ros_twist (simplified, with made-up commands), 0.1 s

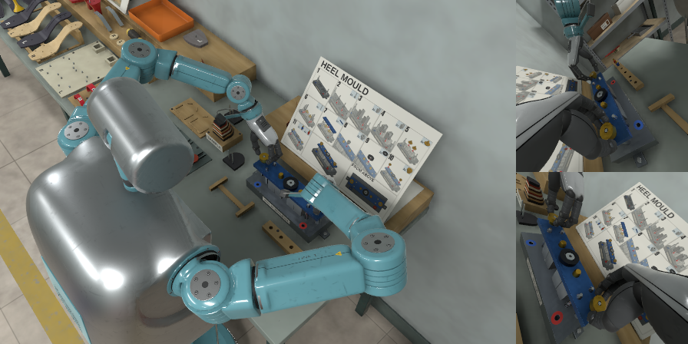R 508 -121 122, 0 -1 -100, 91 43 -1, 29, tips 15 25 124, 24 69 125, 6 69 126. L 513 116 122, 0 2 -100, -18 98 2, 30, tips 15 -24 125, 24 -69 126, 6 -69 125. Base. Camera -103 -566 1176, 41 48 -78, 75 -66 -1

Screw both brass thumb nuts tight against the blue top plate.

right_twist: {linear: {x: 0.000, y: 0.000, z: 0.000}, angular: {x: 0.00, y: 0.02, z: 1.19}}
right_gripper: {position: 0.029}
right_thumb: {thumb_x: 0.000, thumb_y: 0.000, thumb_z: 0.000}
right_index: {index_x: 0.000, index_y: 0.000, index_z: 0.000}
right_middle: {middle_x: 0.000, middle_y: 0.000, middle_z: 0.000}
left_twist: {linear: {x: -0.002, y: -0.003, z: -0.004}, angular: {x: -0.02, y: 0.00, z: 1.17}}
left_gripper: {position: 0.030}
left_thumb: {thumb_x: 0.000, thumb_y: 0.000, thumb_z: 0.000}
left_index: {index_x: 0.000, index_y: 0.000, index_z: 0.000}
left_middle: {middle_x: 0.000, middle_y: 0.000, middle_z: 0.000}
cmd_vel: {linear: {x: 0.000, y: 0.000}, angular: {z: 0.00}}
